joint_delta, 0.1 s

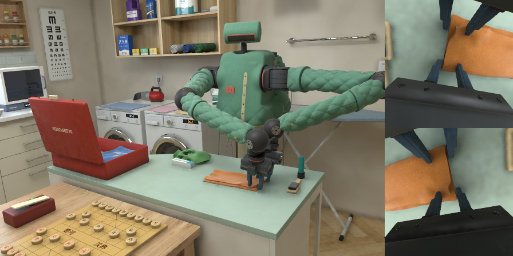R joints 86 -17 -102 55 102 -90 -110, 725 383 821, -22 -14 -97, -4 99 -13, 35. L joints 97 73 -116 124 73 -59 58, 639 380 822, 23 -12 -97, 3 -99 13, 35. Torso joints 627. Base. Camera 1869 917 1375, -79 -57 -24, -58 82 -5

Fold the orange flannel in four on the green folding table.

R498501499502498501501500 L498499500498499502500500 B500500500
